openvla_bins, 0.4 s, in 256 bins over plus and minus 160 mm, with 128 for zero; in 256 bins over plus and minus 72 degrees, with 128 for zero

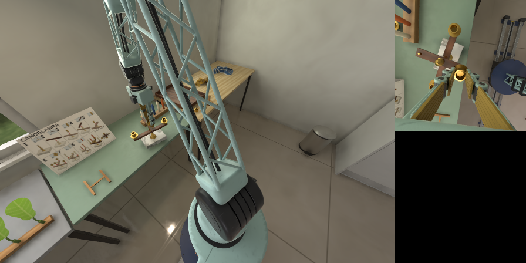R -318 -75 885, 0 68 73, 80 44 -41, 29. Base. Camera 1602, 0 -69 -73

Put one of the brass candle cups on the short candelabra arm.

128 129 129 128 128 128 0 128 128 128
